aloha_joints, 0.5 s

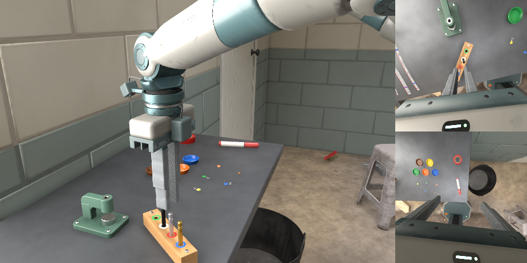R joints 118 13 -91 85 -63 98 -107, 573 4 357, 0 0 -100, 0 -100 0, 128. L joints -29 109 13 105 103 -69 19, 486 567 102, 0 0 -100, 0 -100 0, 19. Torso joints 693. Camera 174 1002 410, 47 -82 -32, -87 -49 -1
[-0.504, 1.908, 0.230, 1.825, 1.794, -1.209, 0.338, 0.15, 2.056, 0.234, -1.581, 1.482, -1.107, 1.710, -1.862, 1.00, 0.693]

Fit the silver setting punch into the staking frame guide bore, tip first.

[-0.468, 1.881, 0.203, 1.840, 1.769, -1.228, 0.340, 0.15, 2.056, 0.234, -1.581, 1.482, -1.108, 1.710, -1.863, 1.00, 0.693]
